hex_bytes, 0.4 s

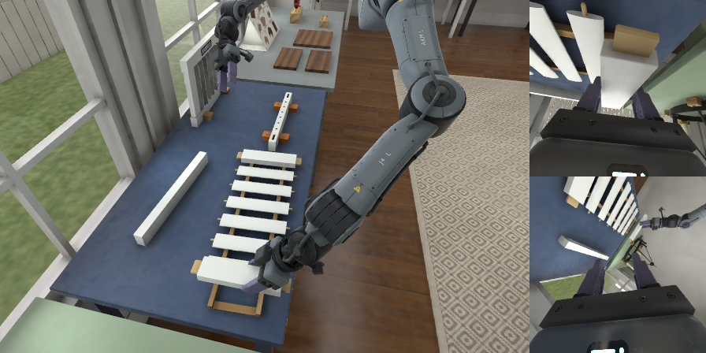R -127 495 986, 4 52 -85, 62 -68 -39, 50. L -28 672 372, -56 82 11, -19 0 -98, 53. Base. Camera 767, 0 68 73, 100 0 0

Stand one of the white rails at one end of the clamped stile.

7F780A80E8008008007856433917FE8E65ED978894800800800
